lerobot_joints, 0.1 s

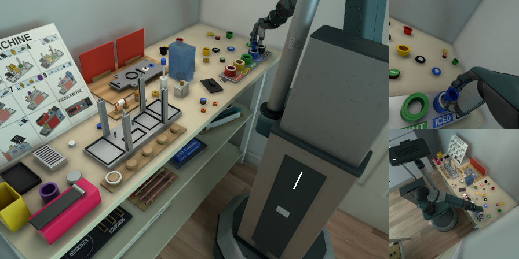R joints -59 15 117 9 8, 319 464 910, -6 7 -100, 61 79 1, 24, tips 15 28 124, 24 67 125, 6 67 125. Torso joints 525. Base. Camera -830 -72 1471, 60 44 -66, 63 -77 7
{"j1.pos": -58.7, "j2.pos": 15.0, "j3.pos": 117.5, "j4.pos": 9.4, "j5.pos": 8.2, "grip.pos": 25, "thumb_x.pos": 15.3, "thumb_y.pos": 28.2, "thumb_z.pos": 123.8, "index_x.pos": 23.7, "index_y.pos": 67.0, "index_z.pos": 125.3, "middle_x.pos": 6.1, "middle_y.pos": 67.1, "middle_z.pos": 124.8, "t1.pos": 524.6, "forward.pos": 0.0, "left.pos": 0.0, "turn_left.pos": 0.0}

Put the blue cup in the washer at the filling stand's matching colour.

{"j1.pos": -58.7, "j2.pos": 15.3, "j3.pos": 117.6, "j4.pos": 8.9, "j5.pos": 8.2, "grip.pos": 9, "thumb_x.pos": 16.2, "thumb_y.pos": 37.1, "thumb_z.pos": 121.3, "index_x.pos": 22.8, "index_y.pos": 61.7, "index_z.pos": 124.2, "middle_x.pos": 6.1, "middle_y.pos": 63.2, "middle_z.pos": 123.5, "t1.pos": 524.6, "forward.pos": 0.0, "left.pos": 0.0, "turn_left.pos": 0.0}
